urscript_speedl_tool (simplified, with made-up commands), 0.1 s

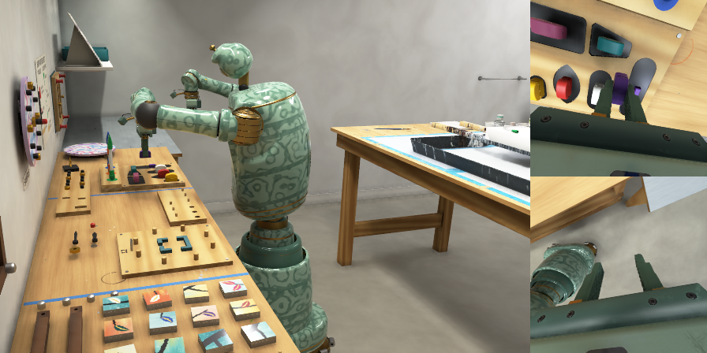R -339 429 2316, -1 100 1, -18 -1 98, 50. L -459 469 1876, -1 100 0, -35 0 94, 18. Base. Camera 557, 1 28 96, 100 -3 0

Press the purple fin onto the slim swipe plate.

right: speedl(in_tool([-0.001, 0.004, 0.002, 0.00, 0.00, 0.00]), a=5)
right: rq_move(139)
left: speedl(in_tool([0.000, 0.000, 0.000, 0.00, 0.00, 0.00]), a=5)
left: rq_move(255)
set_base([0.009, -0.124, -0.13])
